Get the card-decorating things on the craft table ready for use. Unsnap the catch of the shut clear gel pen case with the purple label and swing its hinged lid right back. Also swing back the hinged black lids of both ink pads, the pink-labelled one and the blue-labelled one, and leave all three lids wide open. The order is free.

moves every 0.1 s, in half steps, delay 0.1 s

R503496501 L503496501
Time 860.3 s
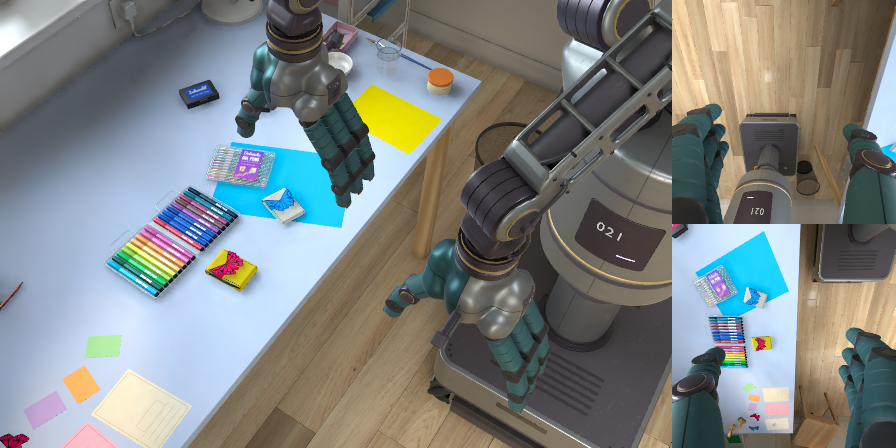C553 R488737468500600500582500443202t500381732i537616735m500616735r463616735e566594528 L552756385500600500417500556202t500620732i537383734m500383734r463383734e635608430

R498496510500508500500t500506500i500494500m500494500r500494500
R490496525500520500500t500511500i500489500m500489500r500489500
R481498543500534500500t500511500i500489500m500489500r500489500
R473500555500544500500t500509499i500489499m500489499r500489499
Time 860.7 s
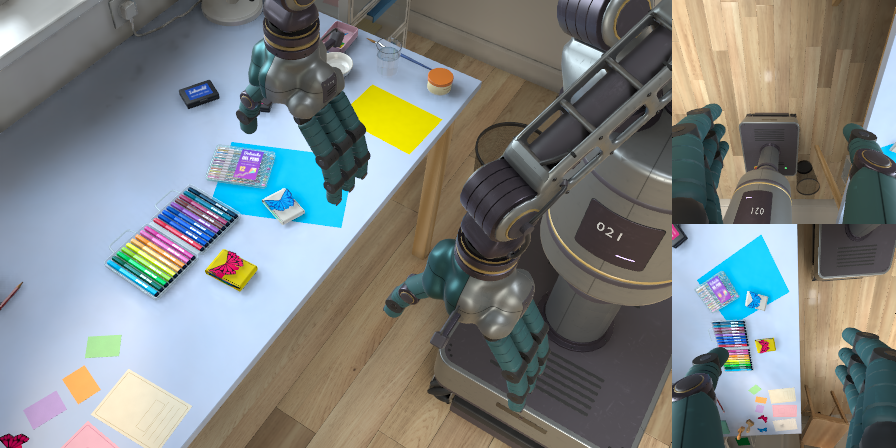C553 R486737471500600500577500436190t500389733i537608735m500608735r463608735e566594528 L552756385500600500417500556202t500620732i537383734m500383734r463383734e635608430

R471504563500550500500t500507499i500489499m500489499r500489499
R468504567501552502500t500506500i500489500m500489500r500489500
R469506564501552502500t500506500i500488500m500488500r500488500
R469508564501552502500t500508500i500487500m500487500r500487500
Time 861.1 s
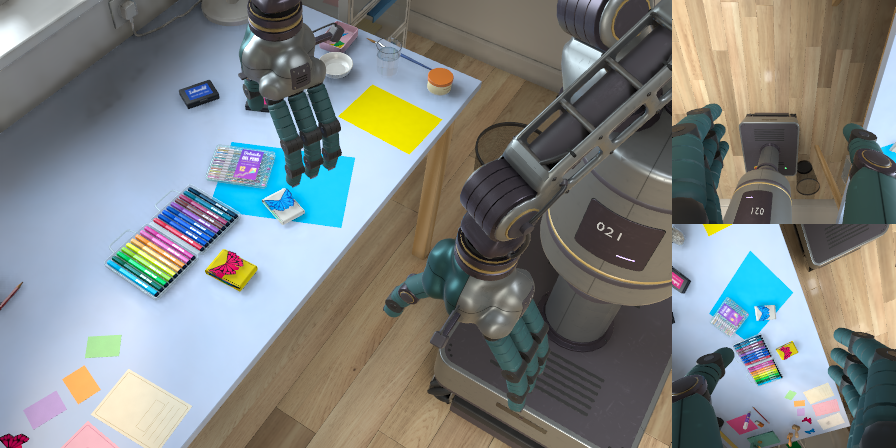C553 R479739484500600499549500413168t500398732i537594734m500594734r463594734e565595530 L552756385500600500417500556202t500620732i537383734m500383734r463383734e635608430

R469510564500552500500t500508500i500488500m500488500r500488500
R468512562500550500500t500509499i500488500m500488500r500488500
R470512561503550501500t500509499i500487500m500487500r500487500
R471514563503550501500t500510499i500488500m500488500r500488500
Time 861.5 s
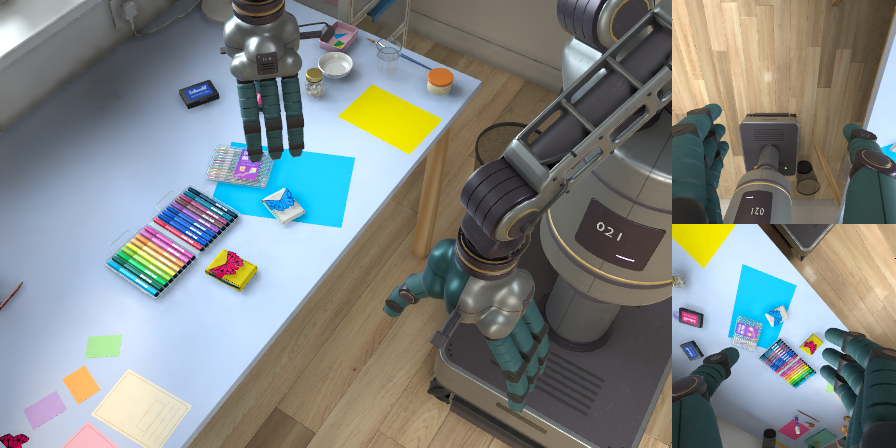C553 R473741495500600499517499402146t500406732i537581734m500581734r463581734e563596531 L552756385500600500417500556202t500620732i537383734m500383734r463383734e635608430

R471512563501550502500t500511500i500488500m500488500r500488500
R471516563501550502500t500511500i500488500m500488500r500488500
R470516561501552502500t500512500i500488500m500488500r500488500
R470518561501552502500t500512500i500488500m500488500r500488500
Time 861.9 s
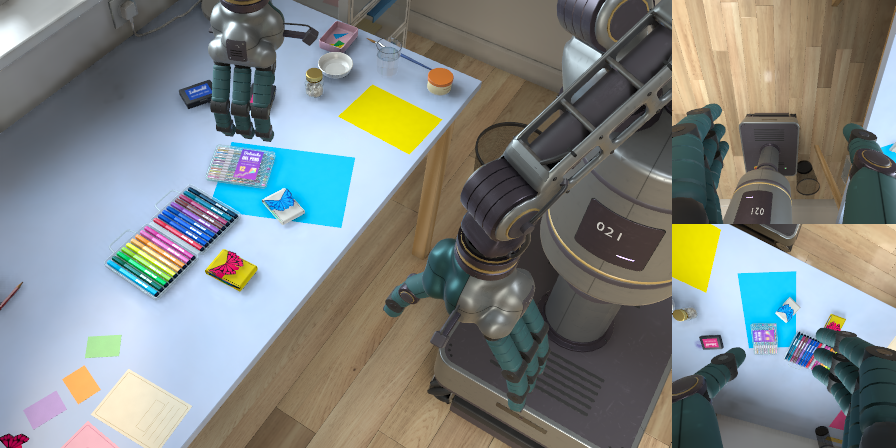C553 R465746509500600499476500403116t500419732i537564734m500564734r463564734e559599532 L552756385500600500417500556202t500620732i537383734m500383734r463383734e635608430

R470518561501550502500t500512500i500495500m500495500r500495500
R470520561503550501500t500512500i500495500m500495500r500495500
R471520559501550502500t500512500
R471520560501552502500t500512500
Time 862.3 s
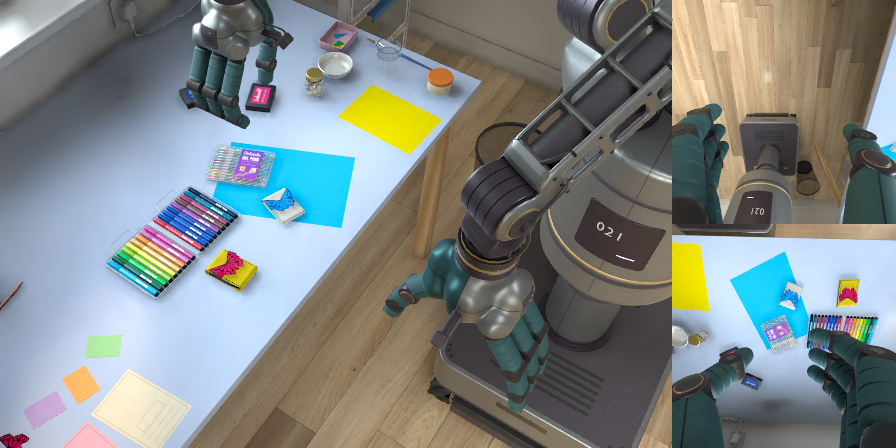C553 R459750520501600500446500416096t500431732i537556734m500556734r463556734e553603531 L552756385500600500417500556202t500620732i537383734m500383734r463383734e635608429

R471520563502552504500t500503500i500498500m500498500r500498500
R471522559502550504500t500510499i500493499m500493499r500493499
R471524559501550502500t500504500i500499500m500499500r500499500
R471524559501550502500t500507500i500498500m500498500r500498500
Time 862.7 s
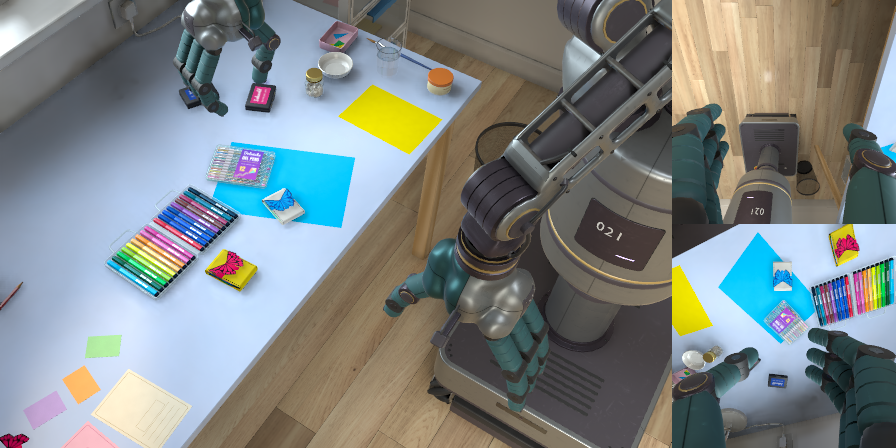C553 R452756534501600500416500446080t500442731i537550734m500550734r463550734e547607531 L552756385500600500417500556202t500620732i537383734m500383734r463383734e635608429

R471524560501552502500t500500501i500503501m500503501r500503501
R472526558502552504500
R472528558502550504500i500502500m500502500r500502500
R472528556502550504500
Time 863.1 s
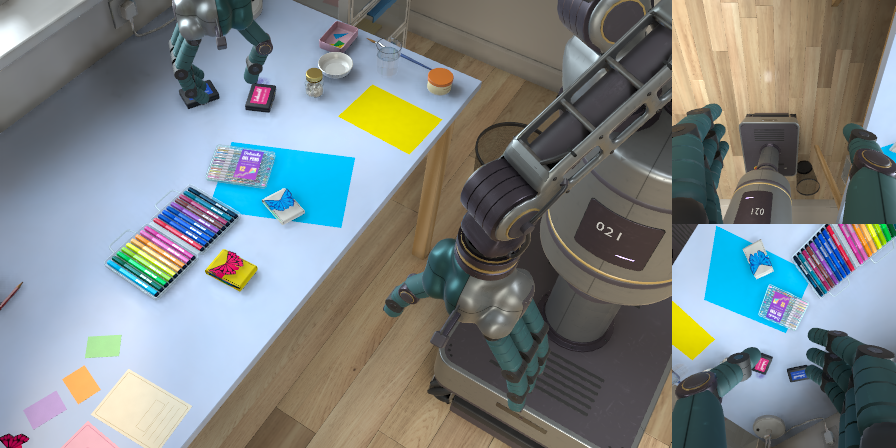C553 R445762546501600500402501481080t500444732i537552735m500552735r463552735e540614531 L552756385500600500417500556202t500620732i537383734m500383734r463383734e635608429

R473528560501550502500
R472528558501550502500
R472530558502552504500
R472532556502552504500
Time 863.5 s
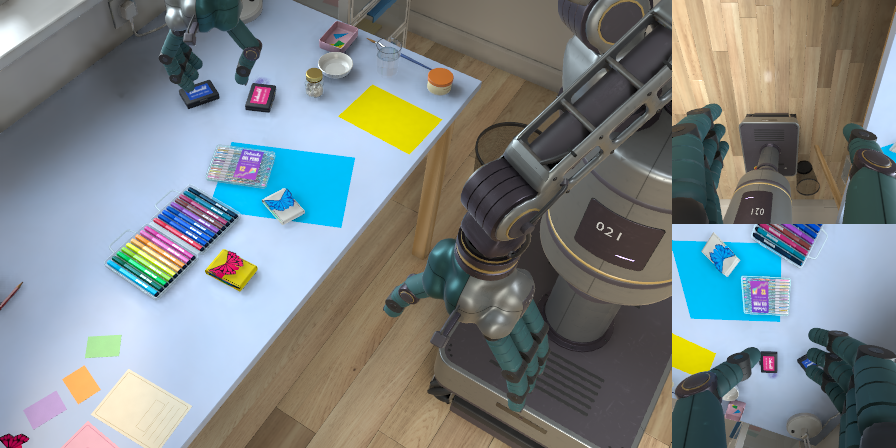C553 R439768558502600500402502518081t500444732i537553734m500553734r463553734e532623532 L552756385500600500417500556202t500620732i537383734m500383734r463383734e635608429

R474532557502552504500
R473534555502550504500
R473534555502550504500
R474536552502550504500
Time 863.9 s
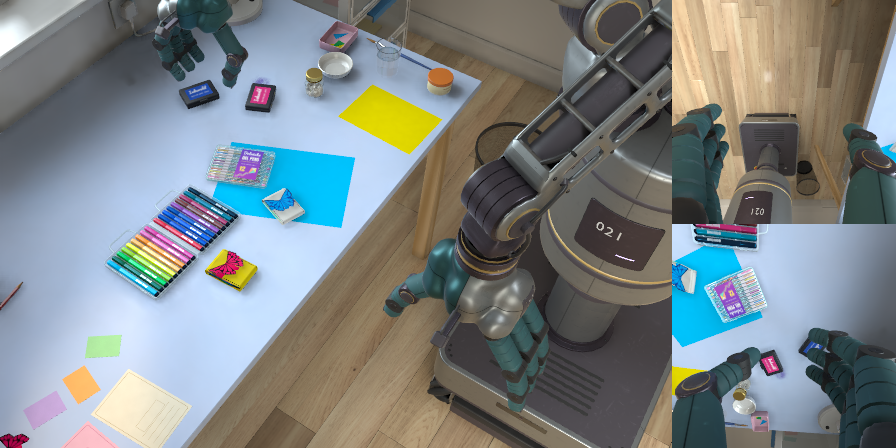C553 R433776569502600500415501553081t500444732i537553734m500553734r463553734e524634533 L552756385500600500417500556202t500620732i537383734m500383734r463383734e635608429

R474538552502552504500
R474540552502552504500
R474544552500546504500
R474550552500538504500
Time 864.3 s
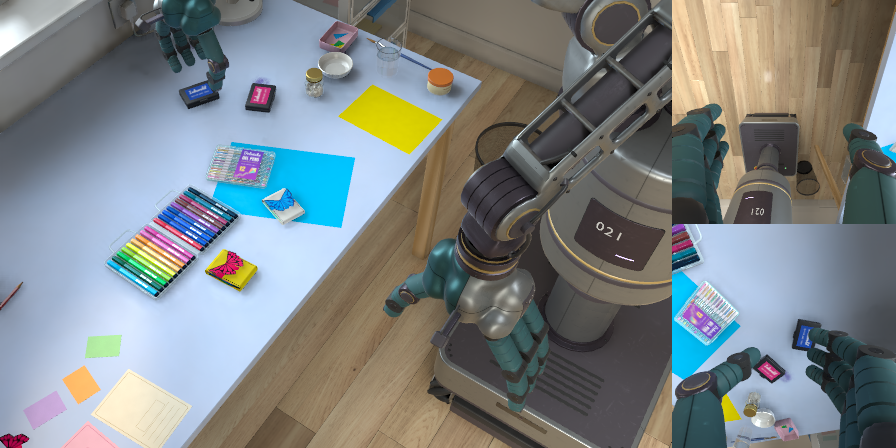C553 R427785580502600500441501581081t500444732i537553734m500553734r463553734e517647536 L552756385500600500417500556202t500620732i537383734m500383734r463383734e635608429

R477556549502526504500
R480556541
R487550528
R493538519
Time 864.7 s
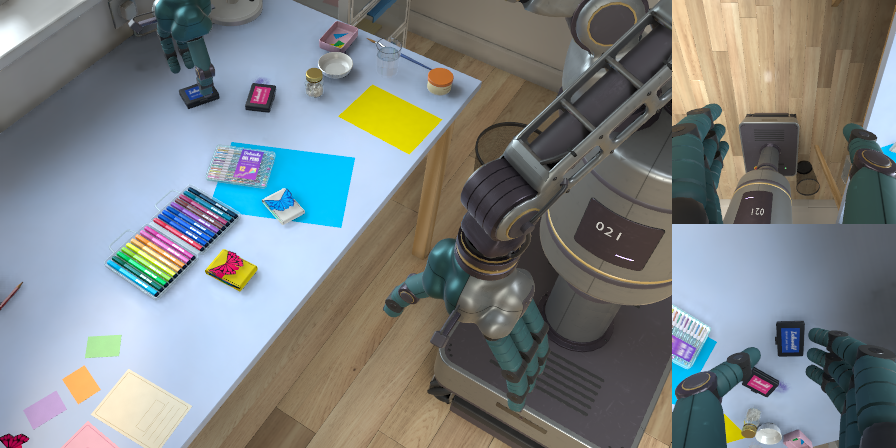C553 R422797589502600500455501589081t500444732i537553734m500553734r463553734e512663542 L552756385500600500417500556202t500620732i537383734m500383734r463383734e635608429

R498524510 L504496500
R499514503
R502506499
hold
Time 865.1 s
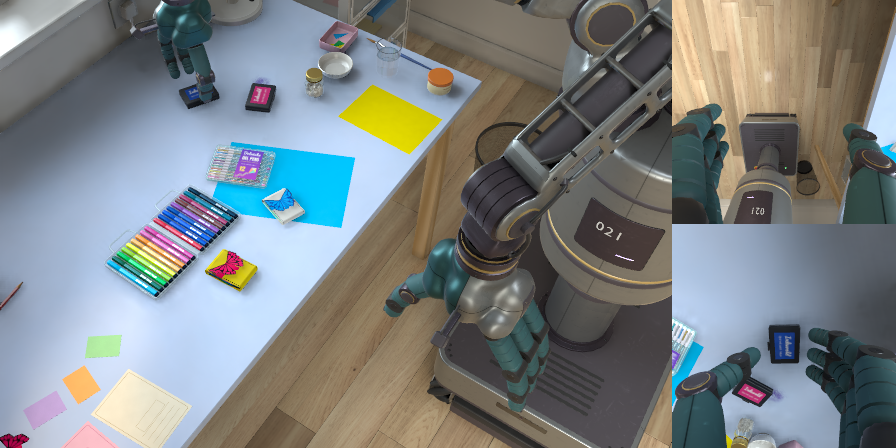C553 R421802591501600500454501589081t500444732i537553734m500553734r463553734e511669544 L552756385500600500417500556202t500620732i537383734m500383734r463383734e635608429

hold
R503494501
hold
hold
hold
